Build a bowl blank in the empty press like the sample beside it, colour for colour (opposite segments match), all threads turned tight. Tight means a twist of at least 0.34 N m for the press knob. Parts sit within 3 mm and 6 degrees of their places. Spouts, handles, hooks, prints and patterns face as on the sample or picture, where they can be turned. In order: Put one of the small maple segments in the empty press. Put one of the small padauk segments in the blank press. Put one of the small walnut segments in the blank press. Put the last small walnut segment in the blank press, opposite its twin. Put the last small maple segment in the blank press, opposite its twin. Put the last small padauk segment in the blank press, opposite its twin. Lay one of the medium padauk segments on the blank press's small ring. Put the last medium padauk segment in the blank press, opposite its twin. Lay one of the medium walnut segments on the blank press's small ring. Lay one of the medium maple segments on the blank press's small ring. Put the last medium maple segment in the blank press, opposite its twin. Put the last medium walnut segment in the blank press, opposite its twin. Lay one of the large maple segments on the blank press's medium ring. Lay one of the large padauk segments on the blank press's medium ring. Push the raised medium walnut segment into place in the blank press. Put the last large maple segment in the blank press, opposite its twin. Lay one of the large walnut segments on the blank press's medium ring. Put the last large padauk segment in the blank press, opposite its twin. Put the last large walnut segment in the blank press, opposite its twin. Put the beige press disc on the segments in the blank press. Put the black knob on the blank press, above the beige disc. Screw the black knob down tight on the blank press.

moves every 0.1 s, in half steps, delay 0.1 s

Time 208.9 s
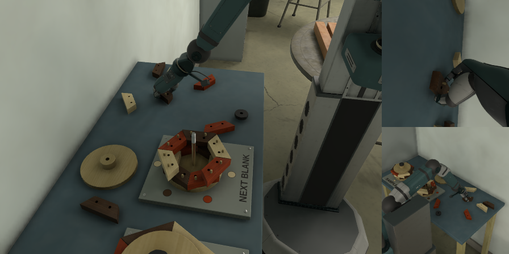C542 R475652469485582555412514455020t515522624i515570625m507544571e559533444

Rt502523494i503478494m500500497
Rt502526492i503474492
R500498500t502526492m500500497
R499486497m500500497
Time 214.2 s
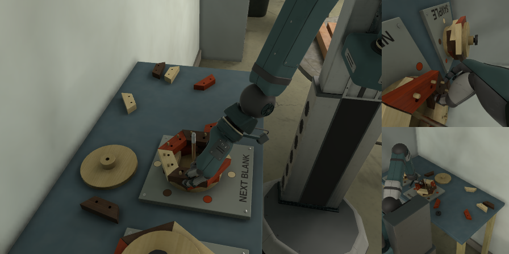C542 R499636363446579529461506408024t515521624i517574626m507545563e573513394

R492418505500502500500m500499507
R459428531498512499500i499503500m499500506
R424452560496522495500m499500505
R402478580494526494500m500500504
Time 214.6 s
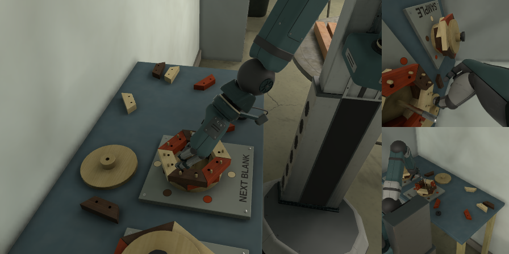C542 R494622367448580531456505410031t515515624i516578626m506544571e579505398

R398490589496528495500
R406498596495528497500i499500499
R411502602495528497500
R415508607494528498500
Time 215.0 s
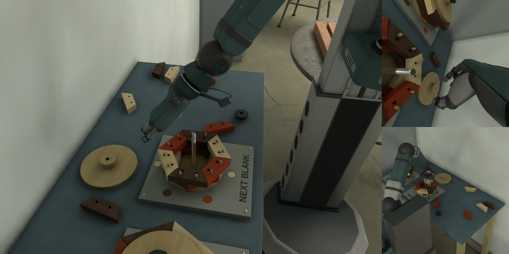C542 R474620386458583537439504421031t515515624i515578625m506543574e572509406

R420510610494528498500i500501500
R427512615492528497500
R435516617494528498500
R443520620494526498500
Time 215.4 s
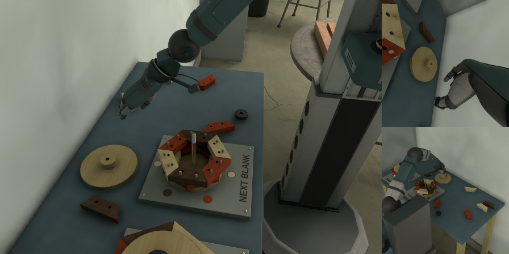C542 R460622406466585540426502433031t515515624i515578625m507543574e564518415

R449524624494526498500
R456528626494526498500
R463534626494526498500
R470542621494524498500
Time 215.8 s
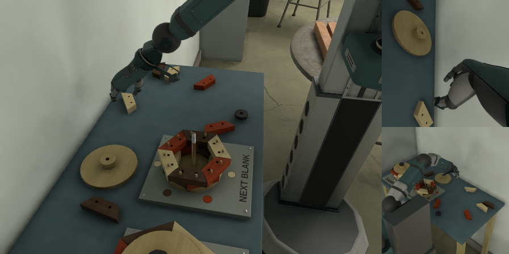C542 R449628434477588541413501450031t515515624i515579625m507543574e558529426

R478548614496522500500
R485554590497516501500
R493554564497512501500
R496544536
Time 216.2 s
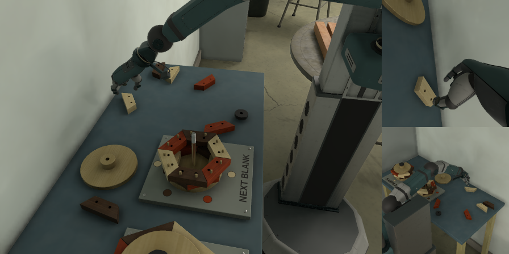C542 R445638455484590541407501463031t515515624i515579625m507543574e554543436

R498530518
R501516506
R502504501500500500500
hold
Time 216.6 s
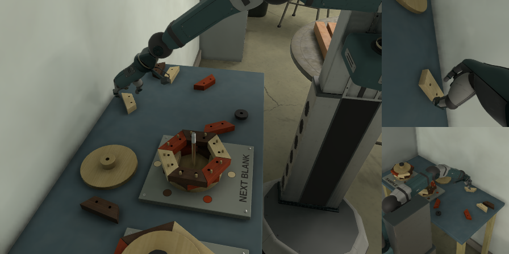C542 R444644459485590541406500465031t515515624i515579625m507543574e553550438

hold
R498512499
R497524501t500505500i500495500
R500534500
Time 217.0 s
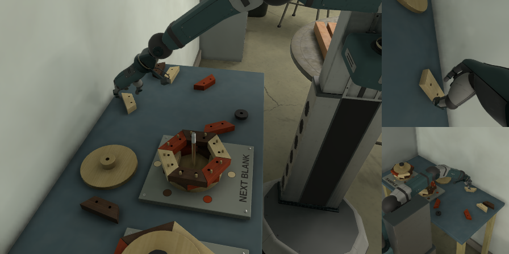C542 R444645459485590541406501465031t515515624i515578625m507543574e553551438

R500532500t500505500
R501526498t500504500i500496500
R500518500t500504500i500496500
Ri500496500
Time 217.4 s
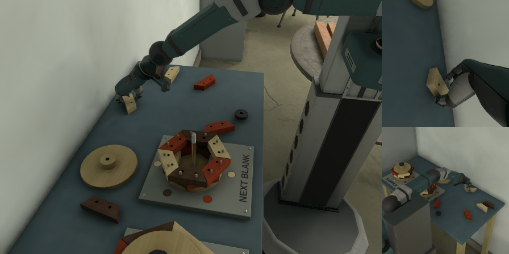C542 R444651459485590541406500465022t515521624i515572625m507543574e553557438

R500504500t500504500i500496500
Rt500504500i500501500
R500500500499502502500t500502500i500499500
R499500502491510499500i500498500m500500498
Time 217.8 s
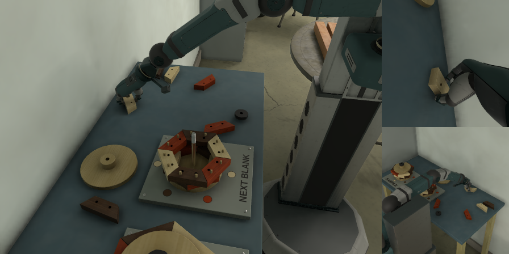C542 R444652459485590541406500465019t515523624i515571625m507543574e552558438

R498498503486516496500i500496500m500500497
R499498502489512495500t500502499
R500500500i500496499m500500498
Rt500503499
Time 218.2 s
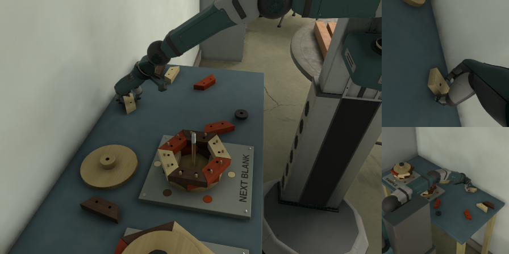C542 R444652459490593535404500472019t515523624i515570626m507544571e553559439

hold
Rt501506499i501496499
Rt501514497i502488497m500500499
Rt502523494i503479494m500500497
Rt502526492i503475492
R500498500m500500497
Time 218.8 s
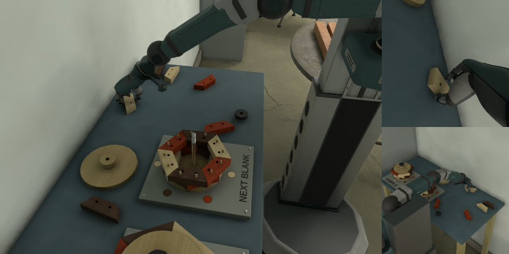C542 R444652459490593535404500472017t515525624i515569625m507544568e553560439

R501486498m500500497
R503472495m500500497
R510448480500498500500m500500497
R519430460500494500500
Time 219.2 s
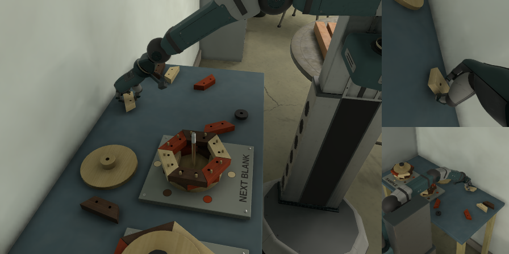C542 R445649458490593535404500472016t515525624i515569625m507544565e553557438

R530424434500490500500m500501499
R543432414500488500500
R549442401498486499500
R553454394499484497500
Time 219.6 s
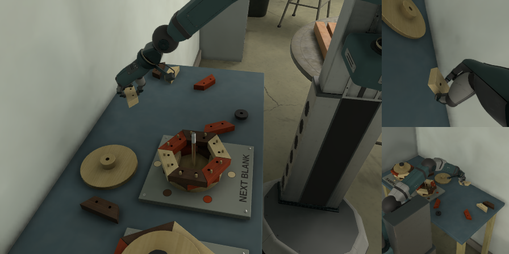C542 R451634443486593534406499465017t515525624i515569625m507545563e556536433

R554464390499484497500
R553470387498482499500
R554476385500482500500
R555482383500480500500
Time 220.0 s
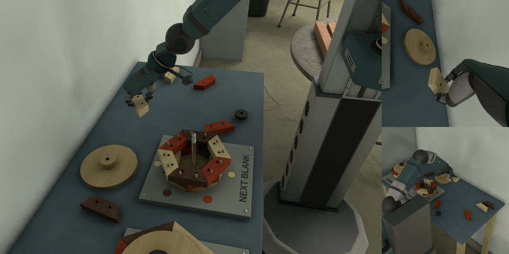C542 R462626421483593532411499454017t515525624i515569625m507545563e562521423

R555486383498480499500
R555488383499480497500
R555492383499480497500
R555496383500478500500
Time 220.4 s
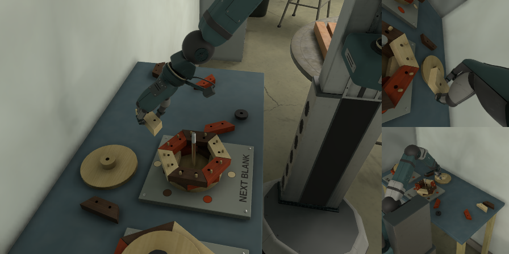C542 R473624397479593530419500442017t516525624i515569625m507545563e568513413

R557500384500478500500
R554504390498480499500
R547508404498482499500
R537510424500486500500
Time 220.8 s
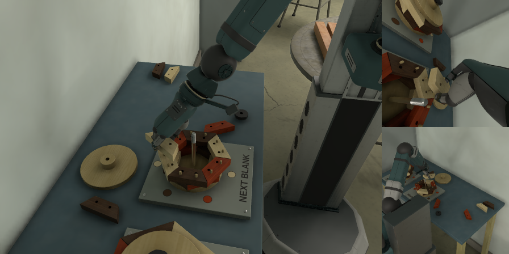C542 R484624374474593526429500430017t516525624i515569625m507545563e572510404

R526512448500490500500
R515512469
R507508485500498500500
hold
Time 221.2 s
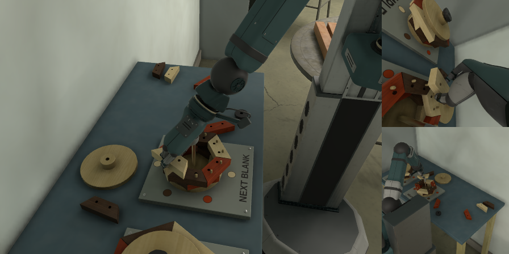C542 R489626365473593524433500426017t516525624i515569625m507545563e574510398

hold
hold
R501506498501498503500
R502514501502494504500
R502518501502496504500
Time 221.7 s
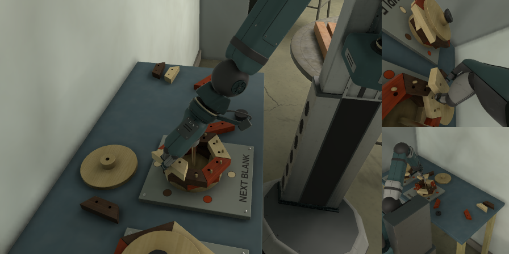C542 R489627364471593524434499425017t516525624i515569625m507545563e574511398

R500518500
R500518500
R500516500t501525492m500501499
R502514501498500503500
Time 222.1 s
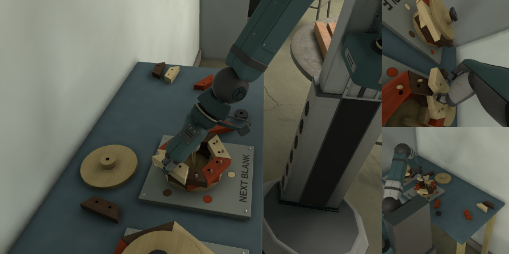C542 R489631365470592525435499424017t515525624i515569625m507545563e572513397

R503514502496500507500
R502514501497500505500
R502514501
hold
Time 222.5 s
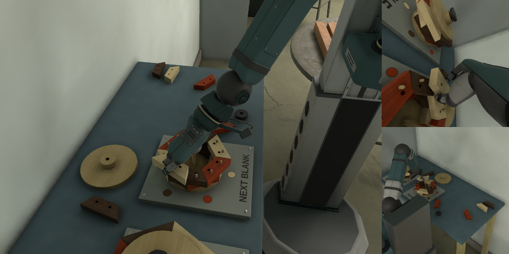C542 R489632365466591523435495424017t514525624i514569625m507546562e572514397

hold
R500510500t501513497i502487497
R500506500t500499500i500499500
R500504500t500498500i500502500
R500502500t500496500i500504500
R500492500t500492500i500507500m500499503
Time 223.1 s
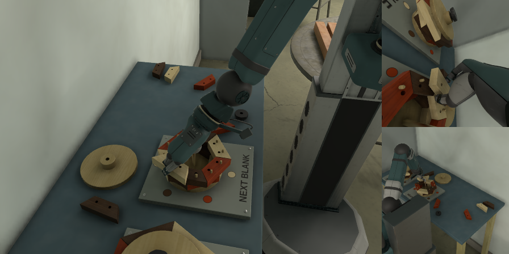C542 R489632365467591523435495424021t513523624i514571625m507546562e572514397

R502474501t502503500i501497500m499498512
R502448501499502497500t502516497i502484497m500498509
R501430503500504493500t501504500i500496500m500500507
R502432508500512474500t500502501i500498501
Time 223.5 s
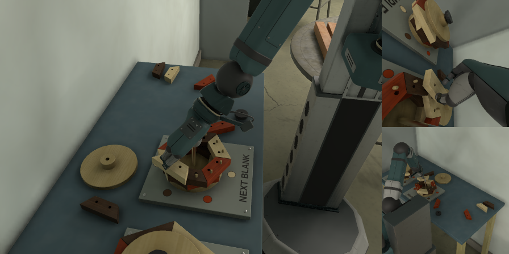C542 R489625365468592523434496425010t515529623i516565624m506543572e574510398

R504450512501522458500t500499502i500500502
R504488512500526455500i500496500
R502524511502522463500t500504500i500494500
R502534508502512478500t500505500i500494500
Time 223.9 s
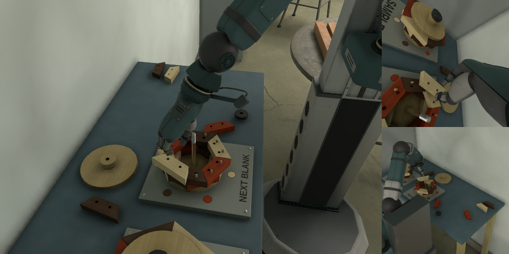C542 R491617367493596525426512434012t515528625i515565626m506544574e576506400

R501526503501506491500t500505500i500495500
R502514501t500505500i501495500
R502506501500500500500t500505500
Rt501508497i502491497
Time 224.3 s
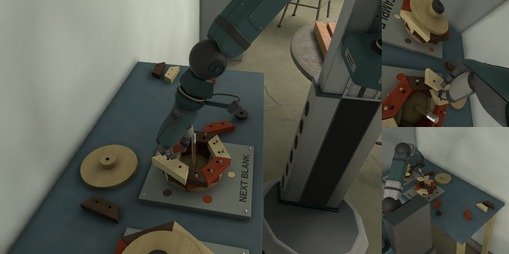C542 R492623368505596526424520438002t515534625i516558626m506544574e573511399

R500500500t502517494i503482493m500500497
Rt500500501i500501500m500500501
R501510498t499497502m500500501
R500522500
